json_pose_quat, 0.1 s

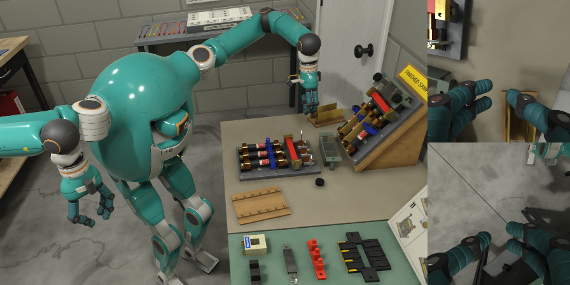R 330 -405 173, 0 0 -100, -5 100 0, 17, tips 0 -17 145, 12 16 146, -12 16 147. L 438 389 96, 5 -3 -100, -78 63 -6, 15, tips 0 16 145, 12 -15 147, -12 -15 147. Base. Camera 964 -596 772, -59 56 -59, 74 66 -11
{"right": {"position": [0.330, -0.405, 0.173], "rotation": [0.001, 0.025, -1.000, 0.000], "gripper": 0.017, "thumb": [0.000, -0.017, 0.145], "index": [0.012, 0.016, 0.146], "middle": [-0.012, 0.016, 0.147]}, "left": {"position": [0.438, 0.389, 0.096], "rotation": [0.015, -0.432, 0.901, -0.025], "gripper": 0.015, "thumb": [0.000, 0.016, 0.145], "index": [0.012, -0.015, 0.147], "middle": [-0.012, -0.015, 0.147]}, "base": [0.000, 0.000, 0.000]}

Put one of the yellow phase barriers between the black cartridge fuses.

{"right": {"position": [0.330, -0.405, 0.172], "gripper": 0.016}, "left": {"position": [0.445, 0.452, 0.092], "rotation": [0.011, -0.448, 0.894, -0.022], "thumb": [0.000, 0.017, 0.145], "middle": [-0.012, -0.016, 0.147]}}
